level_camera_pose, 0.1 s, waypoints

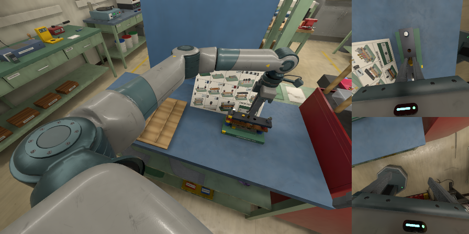R 466 404 16, 0 100 0, 74 0 -67, 128. L 372 482 458, 0 100 0, -34 0 -94, 15. Base. Head 42 48. Camera 637, 0 75 66, 100 0 0
R616601254500600500574500433128 L593620364500600500466500406015 B500500500 E500500

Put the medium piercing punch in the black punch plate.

L593625364500600500467500406000
